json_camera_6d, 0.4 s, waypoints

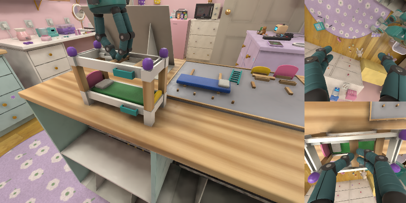R -90 -125 343, 9 84 54, 90 16 -40, 4, tips 0 -11 146, 12 11 147, -12 11 147. L -409 101 -213, 0 82 58, 100 4 -6, 112, tips 0 66 145, 12 -64 147, -12 -64 147. Base. Head -46 35. Camera 1058, 0 -82 -57
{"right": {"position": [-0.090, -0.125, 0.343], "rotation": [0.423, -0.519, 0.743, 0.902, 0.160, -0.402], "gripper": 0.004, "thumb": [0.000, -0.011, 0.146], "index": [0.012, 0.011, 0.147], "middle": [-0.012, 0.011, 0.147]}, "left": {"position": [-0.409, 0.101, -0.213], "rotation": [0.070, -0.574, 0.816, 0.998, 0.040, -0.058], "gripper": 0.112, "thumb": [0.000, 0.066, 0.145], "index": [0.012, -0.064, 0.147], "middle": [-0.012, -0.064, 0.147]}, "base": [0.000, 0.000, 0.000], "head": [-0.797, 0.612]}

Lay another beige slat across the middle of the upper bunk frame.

{"right": {"position": [-0.088, -0.122, 0.345], "rotation": [0.422, -0.513, 0.747, 0.906, 0.242, -0.346], "gripper": 0.000, "thumb": [0.000, 0.002, 0.140], "index": [0.012, -0.001, 0.143], "middle": [-0.012, 0.001, 0.143]}, "left": {"position": [-0.409, 0.101, -0.213], "rotation": [0.070, -0.574, 0.816, 0.998, 0.040, -0.057], "gripper": 0.113, "thumb": [0.000, 0.066, 0.145], "index": [0.012, -0.065, 0.147], "middle": [-0.012, -0.065, 0.147]}, "base": [0.000, 0.000, 0.000], "head": [-0.797, 0.611]}
